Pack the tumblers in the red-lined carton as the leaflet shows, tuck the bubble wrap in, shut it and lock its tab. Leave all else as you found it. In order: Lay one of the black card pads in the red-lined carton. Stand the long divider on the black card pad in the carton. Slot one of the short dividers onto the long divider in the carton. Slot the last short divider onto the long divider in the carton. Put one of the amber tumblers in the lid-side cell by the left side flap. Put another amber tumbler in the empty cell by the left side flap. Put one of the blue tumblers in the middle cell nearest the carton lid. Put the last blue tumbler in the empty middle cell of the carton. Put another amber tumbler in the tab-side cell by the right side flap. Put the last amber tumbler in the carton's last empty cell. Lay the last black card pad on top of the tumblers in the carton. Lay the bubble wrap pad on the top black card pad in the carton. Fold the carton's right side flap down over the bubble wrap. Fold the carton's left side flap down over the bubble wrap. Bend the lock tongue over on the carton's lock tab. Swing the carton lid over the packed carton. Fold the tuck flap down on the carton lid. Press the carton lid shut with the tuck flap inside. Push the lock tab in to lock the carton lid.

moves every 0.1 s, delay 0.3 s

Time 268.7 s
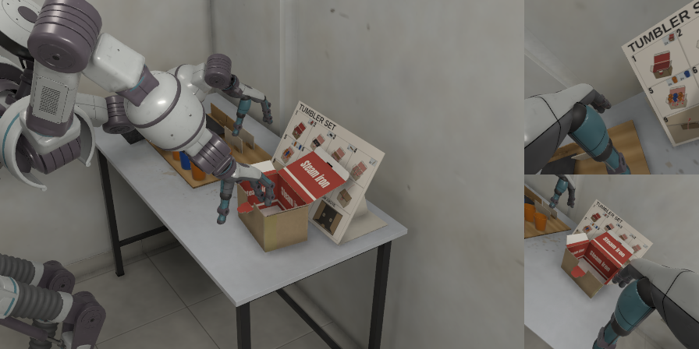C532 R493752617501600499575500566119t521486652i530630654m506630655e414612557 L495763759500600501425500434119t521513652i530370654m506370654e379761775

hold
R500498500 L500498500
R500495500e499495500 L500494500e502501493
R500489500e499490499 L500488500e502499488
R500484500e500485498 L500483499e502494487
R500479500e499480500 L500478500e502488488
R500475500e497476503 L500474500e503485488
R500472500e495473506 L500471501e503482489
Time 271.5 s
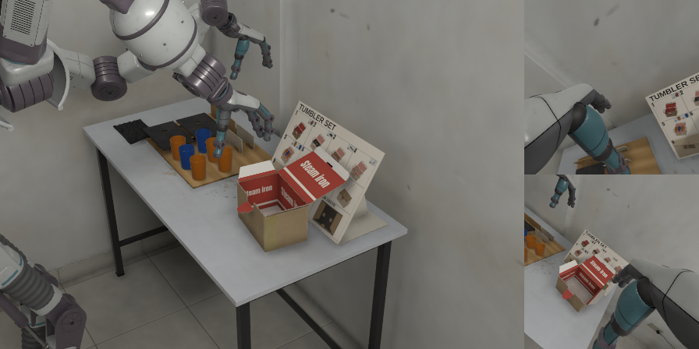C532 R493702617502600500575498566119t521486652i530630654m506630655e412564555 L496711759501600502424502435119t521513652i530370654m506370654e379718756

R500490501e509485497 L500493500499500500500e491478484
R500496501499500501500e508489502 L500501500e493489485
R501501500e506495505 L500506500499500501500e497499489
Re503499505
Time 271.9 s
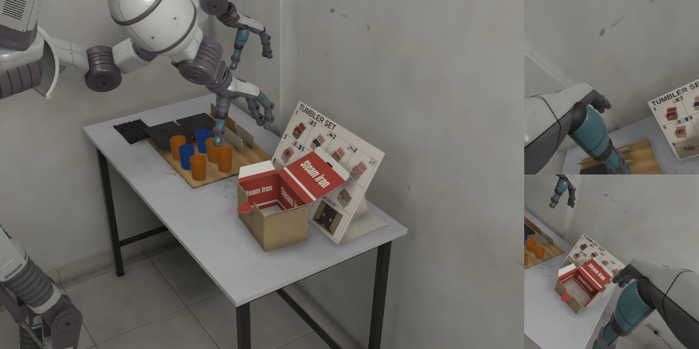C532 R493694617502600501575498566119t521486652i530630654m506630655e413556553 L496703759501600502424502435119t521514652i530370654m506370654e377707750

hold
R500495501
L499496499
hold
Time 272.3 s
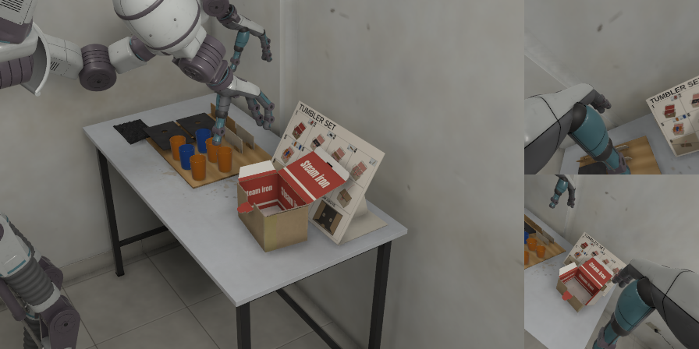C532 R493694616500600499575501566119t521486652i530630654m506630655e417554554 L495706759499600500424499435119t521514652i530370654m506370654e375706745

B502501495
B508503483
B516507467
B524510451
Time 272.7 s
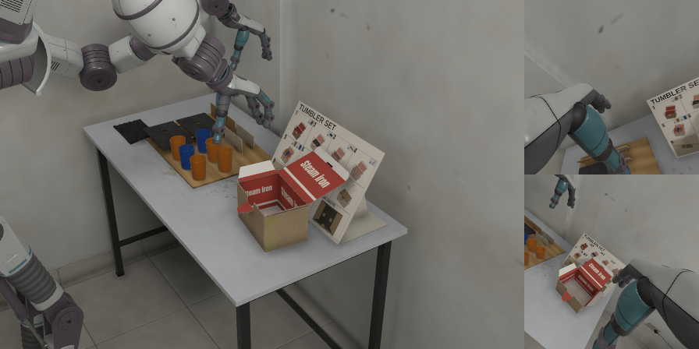C532 R493694617501600499575500566119t521486652i530630654m506630655e416554553 L495705759499600500424500435119t521514652i530370654m506370654e375705746

B530512438
B535513429
B537514425
B536514426
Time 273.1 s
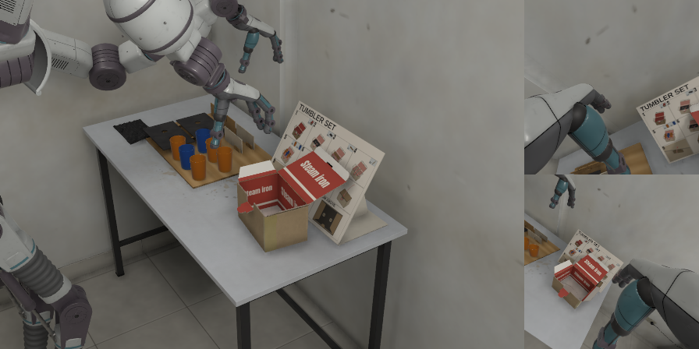C532 R493694608501600500580500560119t521486652i530630654m506630655e411554551 L506704750500600501419500441119t521514652i530370654m506370654e385705746

B532513432
B527511443
B521508456
B513505472
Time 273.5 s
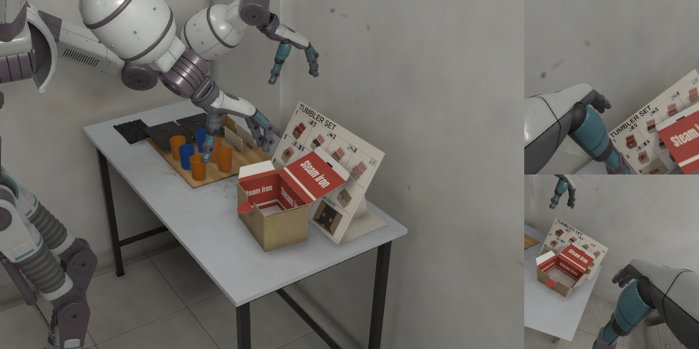C532 R490694588501600499591500542119t521486652i530630654m506630655e398554548 L532705724499600501409500458119t521514652i530370654m506370654e412705745

hold
hold
hold
hold
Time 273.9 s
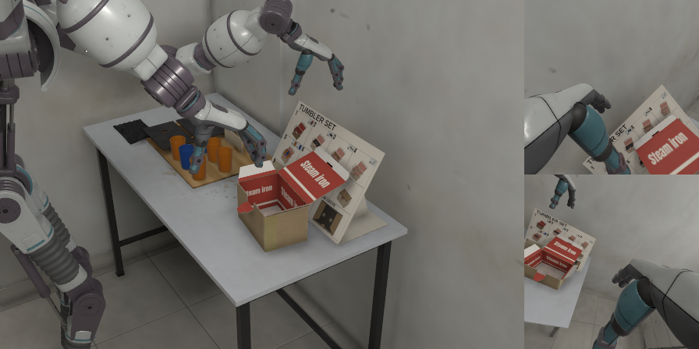C532 R486694575501600499595500530119t521486652i530630654m506630655e389554547 L545705704499600501404500471119t521514652i530370654m506370654e430705740

hold
hold
hold
hold
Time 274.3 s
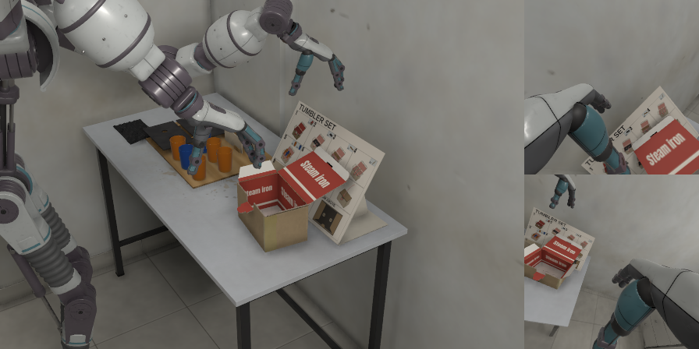C532 R485693574501600499595499530119t521486652i530630654m506630655e389554547 L545704703500600501404500471119t521514652i530370654m506370654e430705740

hold
hold
hold
Li499500500m500503500
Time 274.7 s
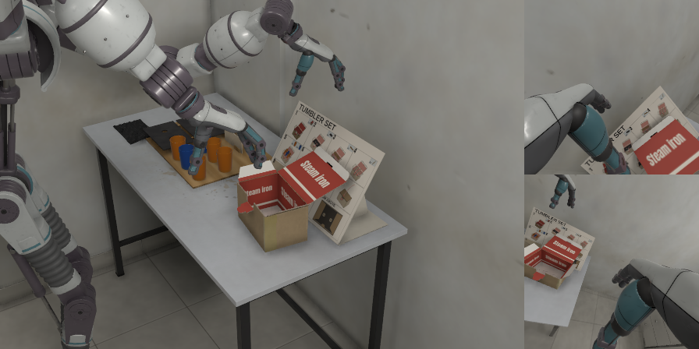C532 R486694575501600499595500530119t521486652i530630654m506630655e389554548 L545705704500600501404500471119t521514652i530370654m506370654e430705740

Li497500500m500524497
Li494500500m501558479
Li493500499m502567450
Lm502545446
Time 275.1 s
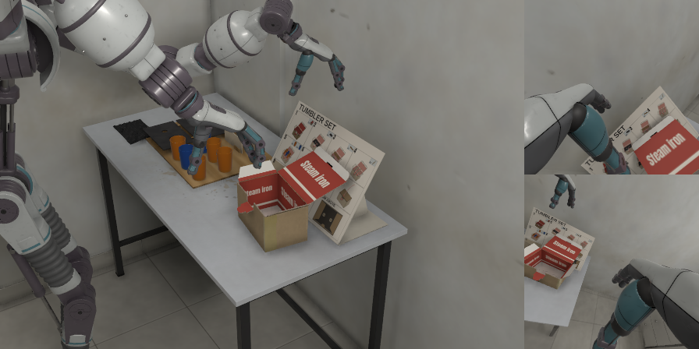C532 R485693575501600499595500530119t521486652i530630654m506630655e389554548 L545704704500600501404500471119t521514652i530370654m506370654e430705740

Lm502516463
Lm501503486
Lm500501496
Lt500499500i499501500
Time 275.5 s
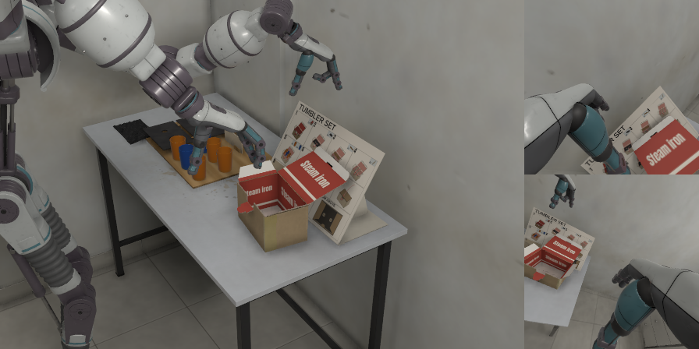C532 R485693575501600499595500530119t521486652i530630654m506630655e389554548 L545704704500600501404500471085t521514652i522374654m508443608e430705740

R497505501500501500500 L495503504500498500500t500496501i500505500m500500499e498501508
R492513503 L488507509500495500500t500493501i500507500e494503520
R484525507500503500500 L478514518500491500500t500491501i500507499e488505536
R477535509500504500500 L469519525500488500500t500490501i500506499e483504549
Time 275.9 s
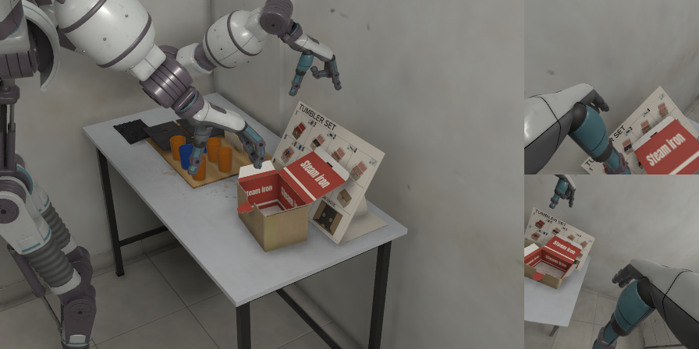C532 R485693575501600499595500530119t521486652i530630654m506630655e389554548 L545705704500600501404500471082t522513652i522376654m508446594e430705740

R472543511500505500500 L462522531500485500500t500490500i500507499e478501557
R470547511500506500500 L459525533499484501500t500489500i500508500e476497558
R470548512500506500500 L458526534499483501500t500489500i500510500e474503548
R469549512500506500500 L458527535499483501500t500490500i500510500e472514535
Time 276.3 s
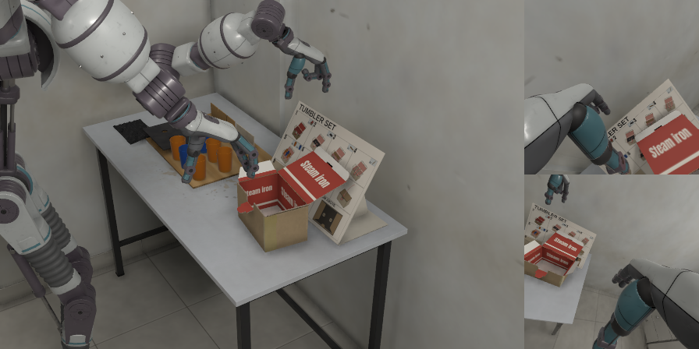C532 R480702577501600499597500526119t521486652i530630654m506630655e389560540 L538709710500600501408501460066t522503653i522387655m508446593e425707753

R469549512500506500500 L458528534500483502500t500490500i500511500e470522524
R470548512500506500500 L458526534500483502500t500490500i500511500e469522520
R470548512499506501500 L458525534500483501500t500490500i500505500
R469549512499505501500 L457527534500483501500t499491500i500505500
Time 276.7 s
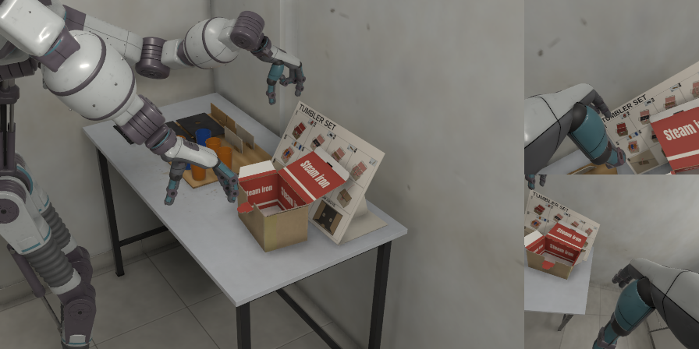C532 R470719581501600500598499519119t521486652i530630654m506630655e390580523 L523718722501600501418501443050t522491653i522396655m508446593e415709773

R470549512500505501500 L458527534500483501500t500497499i501507499m500500499
R471549511500506500500 L459526534500483501500t500502500i500501500m500499500e467509524
R470549511499506500500 L458527534501483502500t500499500i499500500m500500501e473483545
R468549512499506500500 L458526535501483502500t500495500i500504500m500500501e477463557
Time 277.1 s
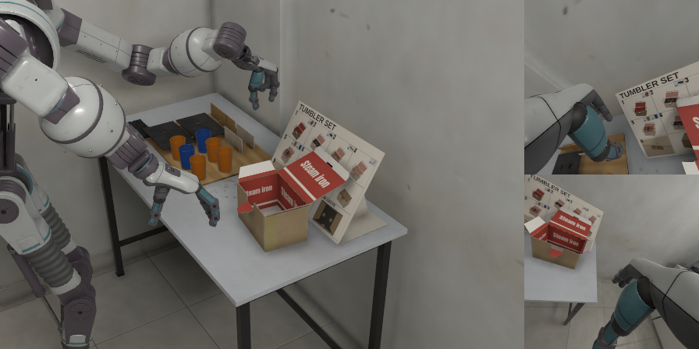C532 R458739586500600500599500511119t521486652i530630654m506630655e393604512 L506729735501600500433501426032t522479654i522407655m508446593e401719781

R469548513499506500500 L457526536500483501500t501484497i502515497m500500497e477461554
R469549513500506501500 L458526535499483501500t500499500i500499500m500500499e474468543
R469548513500506501500 L457527534499483501500m500500501e473476535
R469547514500505500500 L458525534500483501500e471481529
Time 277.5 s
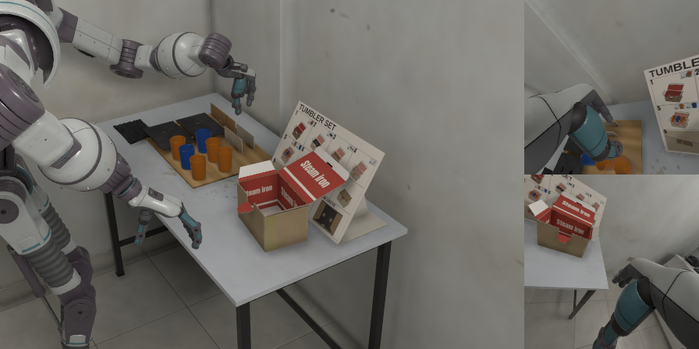C532 R446758590500600500600500503119t521486652i530630654m506630655e397629507 L490739748501600501452501412029t521477653i522410655m509446593e389715796

R468546518499505500500 L458527534500483502500e470486525
R467543523499504500500 L458525534499483501500e469490521
R467539527499504500500 L458526535499483501500e465496517
R466537530500503500500 L457527535500483501500e463502514
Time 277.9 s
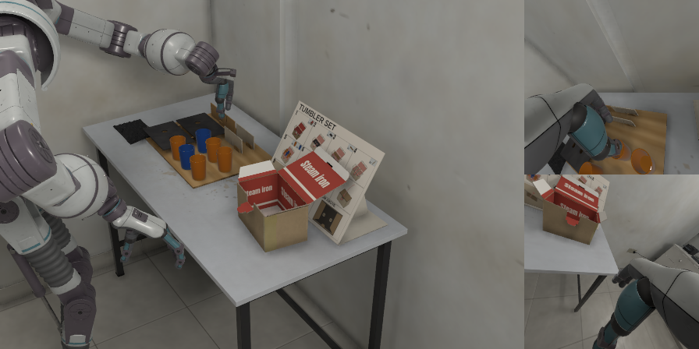C532 R432780597500600501600500494119t521486652i530630654m506630655e398655507 L471751764501600501477501403025t521474653i522411655m509446593e378705812

R467533534500502500500 L458525534500483501500e463502511
R465531537 L458526533500483501500e463501510
R467526540500501500500 L459526534500483501500e463499510
R466524541 L458527534500483501500e463497509
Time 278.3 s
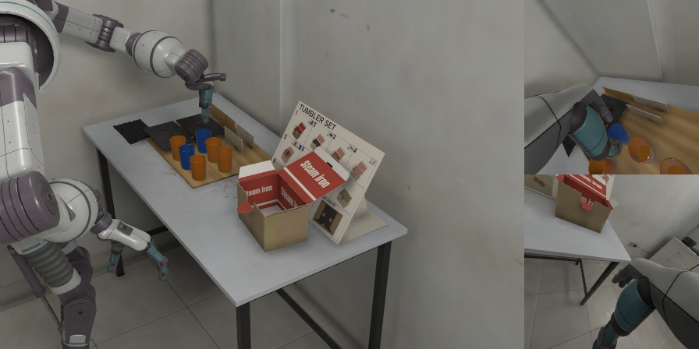C532 R419796607500600500599500488119t521486652i530630654m506630655e394683511 L454762778501600500500500400026t521474653i522410655m509446593e363703820

R469522541 L458527534500483501500e464496509
R471520539e476548528 L458525534500483500500e465494509
R476517531 L459526533500484500500e467493508
R483511522 L462524530500485500500e470492507
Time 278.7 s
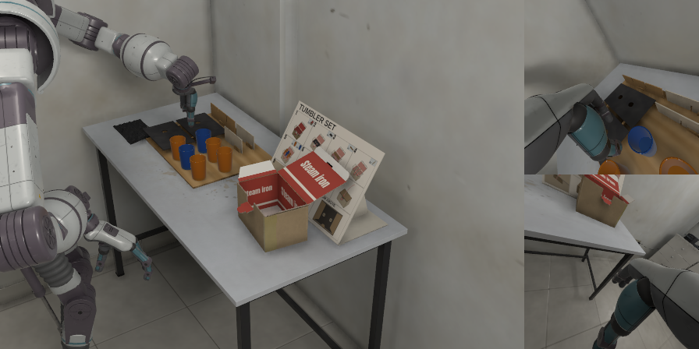C532 R407806620500600500599500487119t521486652i530630654m506630655e386707521 L439771790500600500521500402026t521474653i522410655m509446593e348703824

R492505512 L470518525501488500500
L478514516500491501500
L488507509500495501500
hold
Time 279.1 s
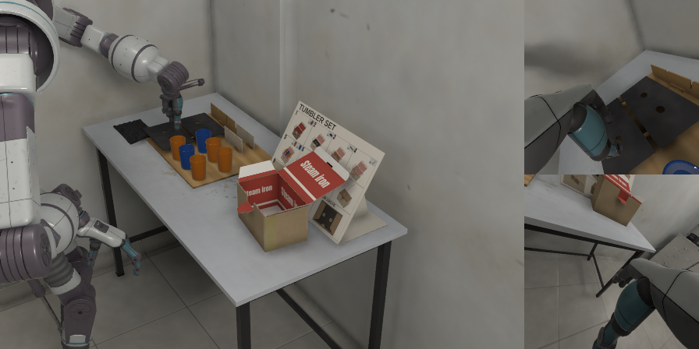C532 R396814636500600500599500487119t521486652i530630654m506630655e379723530 L421782805501600500545499411026t521474653i522410655m509446593e335700827

hold
hold
hold
hold
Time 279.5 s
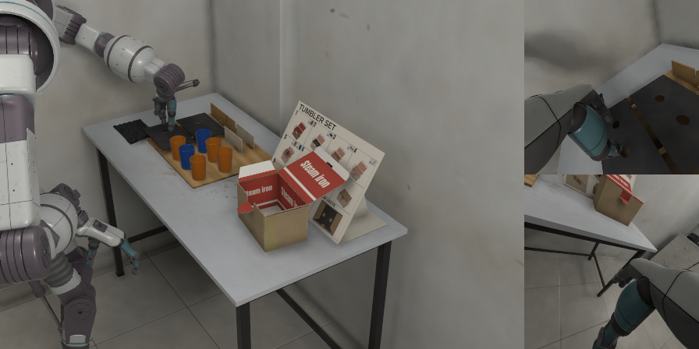C532 R395815637500600500599500487119t521486652i530630654m506630655e378724531 L415786810500600500552500415026t521474653i522410655m509446593e330698828

hold
L500507500
L499514500
L498517500
L499515500
L500512500
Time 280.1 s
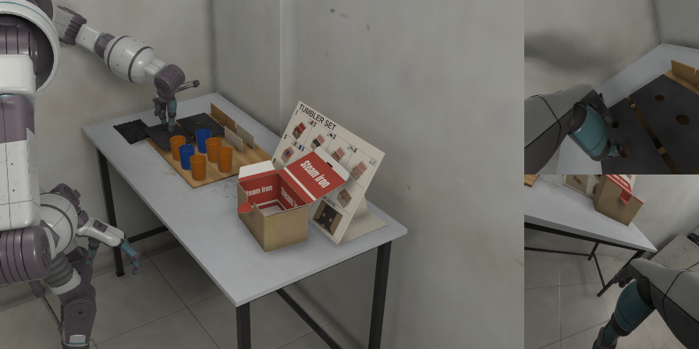C532 R395815637500600500599500487119t521486652i530630654m506630655e378724531 L415788810500600500552500415026t521474653i522410655m509446593e330699828

L500511500
L500509500
L499508500
L500505500
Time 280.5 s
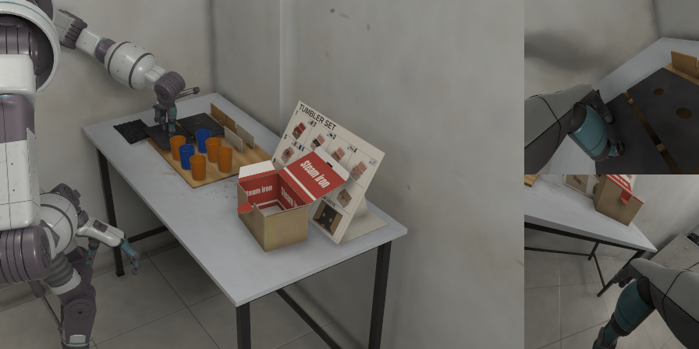C532 R395815637500600500599500487119t521486652i530630654m506630655e378724531 L414793810500600500552500415026t521474653i522410655m509446593e331702827

L500502500
hold
hold
Lt500498500
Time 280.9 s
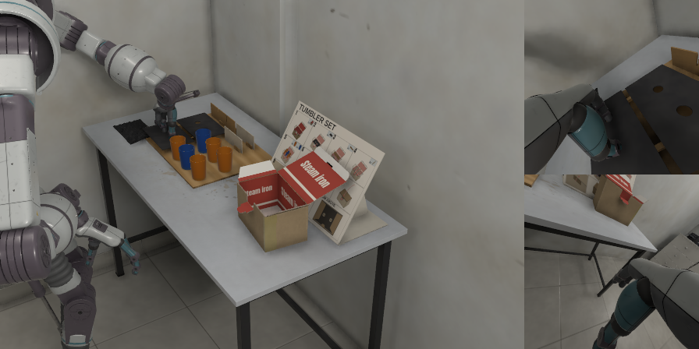C532 R395815637500600500599500487119t521486652i530630654m506630655e378724531 L414796810500600500552500415026t521475653i522410655m509446593e331703826

Lt500494500i500504500
Lt500498500i500505500
Lt500498500i500502500
Lt501493499i501507499m500500498
Lt501487497i502511497m500501496
Lt501485497i502513497
Lt501485497i502514497m500500496
Lm500500496
Lm500500496
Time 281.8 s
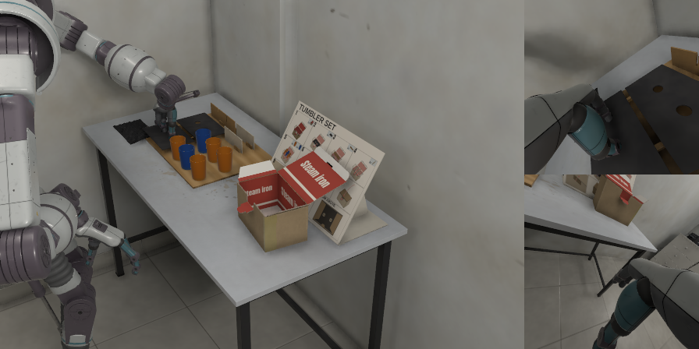C532 R395815637500600500599500487119t521486652i530630654m506630655e378724531 L414796810500600500552500415023t521472653i522412655m509446591e331703826

Lm500500496
hold
Lm500500496
Le495508495
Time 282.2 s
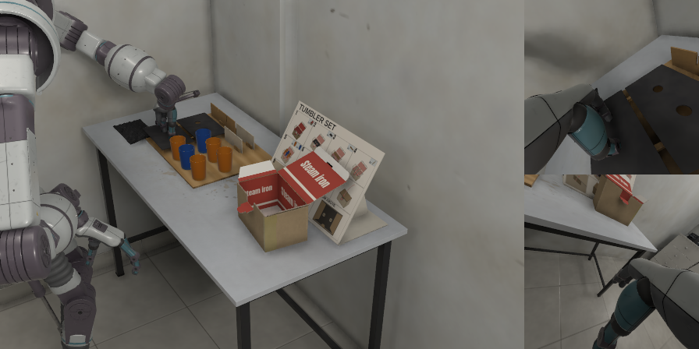C532 R395815637500600500599500487119t521486652i530630654m506630655e378724531 L414796810500600500552500415022t521472653i523412654m509446586e331703826

Lm500499497e489517490
Le486524486
Le486525484
Lm500499498e486525482
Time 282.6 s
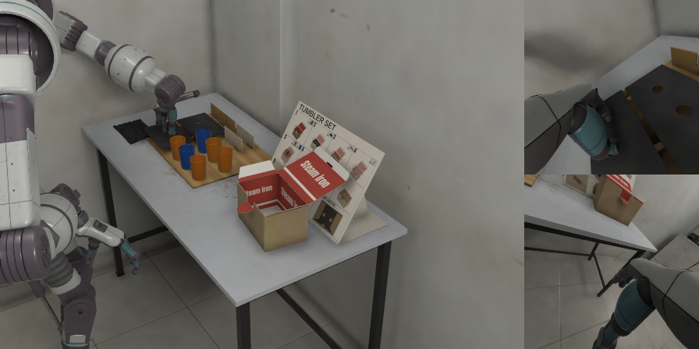C532 R395815637500600500599500487119t521486652i530630654m506630655e378724531 L415796810500600500552500415022t521472653i523412654m509446581e330704825

Le486525481
Le487526479
Le487527478
Le488527476
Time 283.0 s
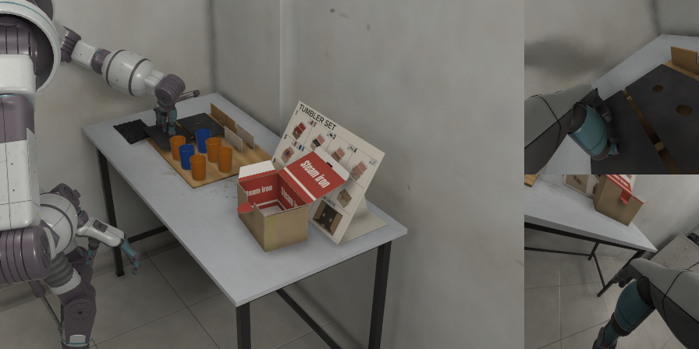C532 R395815637500600500599500487119t521486652i530630654m506630655e378724531 L415796810500600499552500415023t521472653i523412654m509445579e325713819

L499501500e489528475
Le490528473
Le491527471
Le493527469
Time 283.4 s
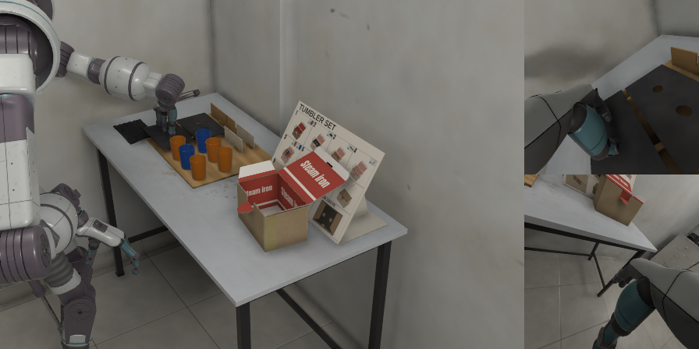C532 R395815637500600500599500487119t521486652i530630654m506630655e378723531 L414796810500600499552499414023t521472653i523412654m509444578e319724811

L500501500e495521475
Le497512486
L500500500
hold
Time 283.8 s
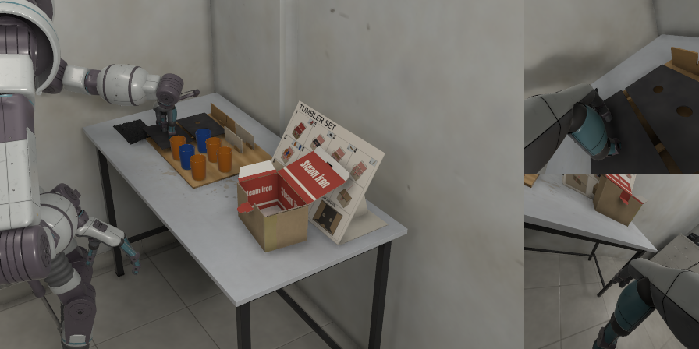C532 R395815637500600500599500487119t521486652i530630654m506630655e378723531 L415796810500600499552499414023t521472653i523412654m509444578e316734799

hold
hold
L500496500500499498500
L500492500499499496500
L499489501499500495500
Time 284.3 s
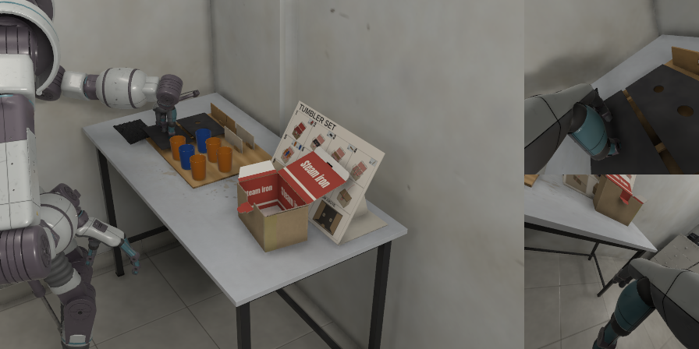C532 R395815637500600500599500487119t521486652i530630654m506630655e378724531 L414796810500600500552500414023t521472653i523412654m509444578e315738796

L499491501499500495500
L499494500499500497500
hold
hold
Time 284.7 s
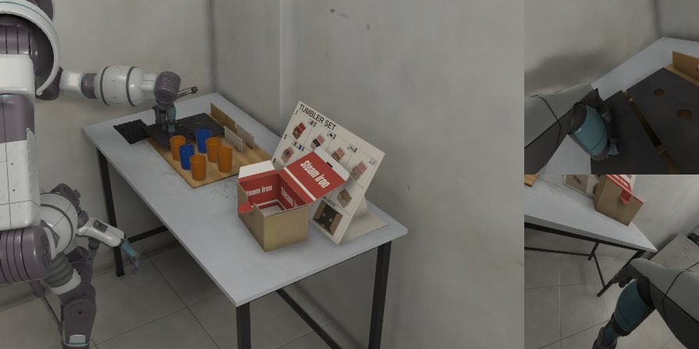C532 R395815637500600500599500487119t521486652i530630654m506630655e378724531 L414794810503600499552497415023t521472653i523412654m509444578e313737796

hold
L500500501
L500500502 B500498501
L500500503 B500497502
L501500503500501500500 B500495503
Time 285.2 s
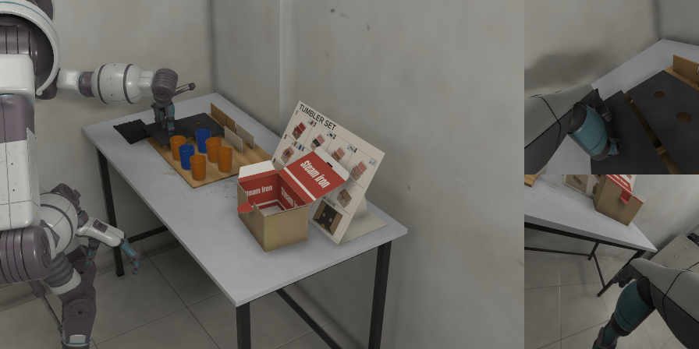C532 R395815637500600500599500487119t521486652i530630654m506630655e378724531 L414792810507600498552495415023t521472653i523412654m509444578e311737796

L502500504 B500493503
L501500506 B500491504
L501499507500501500500 B501490504
L501499508 B501489505
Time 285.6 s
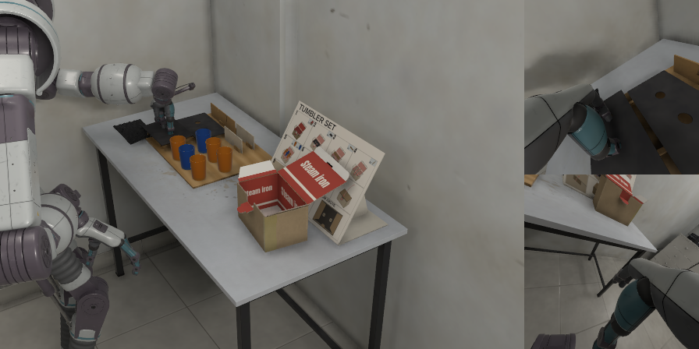C532 R395815636500600500599500487119t521486652i530630654m506630655e379724530 L414792810507600498552495415023t521472653i523412654m509444578e311736796

L502500509500501500500t502485497 B501487506
L503501510500501500500 B500486507
L502500510500502500500 B500485507
L502499511 B500484508
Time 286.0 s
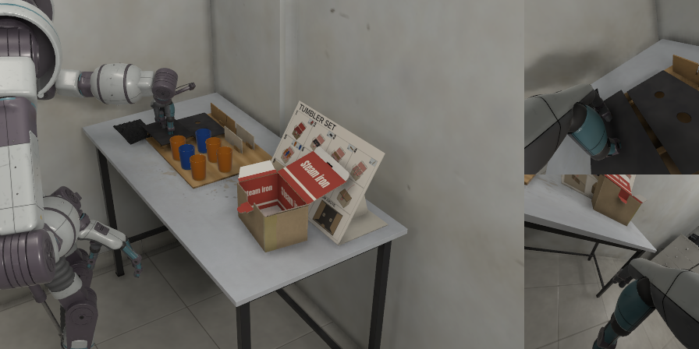C532 R397815633500600500599500488119t521486652i530630654m506630655e382724527 L414792810507600498552495415023t521472653i523412654m509444578e311735793

L502500512500502500500e500493508 B501483508
L503500512 B501483508
L503500512501502500500 B501482508
L502500513 B501482509
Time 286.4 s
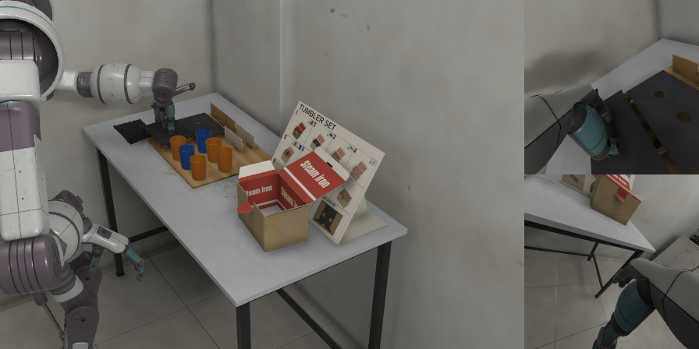C532 R400815628500600500600500490119t521486652i530630654m506630655e387724522 L414792810506600498552495415023t522471653i523412654m509444578e310734788

L502500513500502499500 B501482509
L503499512500502499500 B500483508
L502500512 B500483508
L502500512500502500500 B500483508
